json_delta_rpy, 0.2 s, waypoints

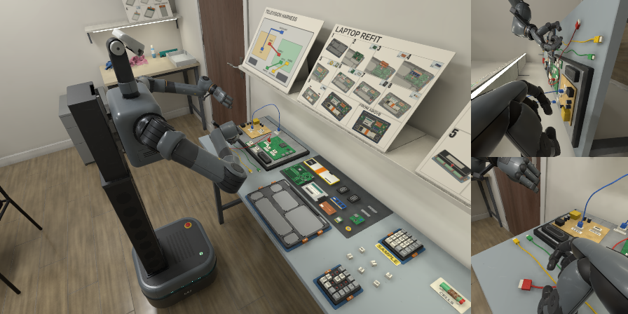R 444 57 43, -30 41 -86, 89 45 -9, 14, tips 18 25 108, 26 67 109, 6 44 75, -13 41 66. L 615 298 114, 72 -28 -64, 21 96 -18, 10, tips 17 -28 107, 26 -64 109, 6 -44 75, -13 -40 66. Base. Camera -11 -1042 877, 33 71 -62, 89 -46 -6

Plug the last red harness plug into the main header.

{"right": {"position": {"x": -11.2, "y": 13.9, "z": -11.2}, "rotation": {"roll": 0.5, "pitch": 0.1, "yaw": -0.1}, "grip": 0.14, "thumb": {"thumb_x": -0.9, "thumb_y": 0.3, "thumb_z": 0.1}, "index": {"index_x": -0.4, "index_y": 0.1, "index_z": -0.1}, "middle": {"middle_x": 0.0, "middle_y": 0.0, "middle_z": 0.1}, "ring": {"ring_x": -0.2, "ring_y": 0.0, "ring_z": 0.1}}, "left": {"position": {"x": -0.2, "y": -0.7, "z": -0.2}, "grip": 0.11, "thumb": {"thumb_x": 0.1, "thumb_y": 0.0, "thumb_z": 0.0}, "index": {"index_x": -0.3, "index_y": -0.2, "index_z": 0.0}, "middle": {"middle_x": 0.0, "middle_y": -0.3, "middle_z": -0.6}, "ring": {"ring_x": -0.1, "ring_y": -0.1, "ring_z": -0.7}}}
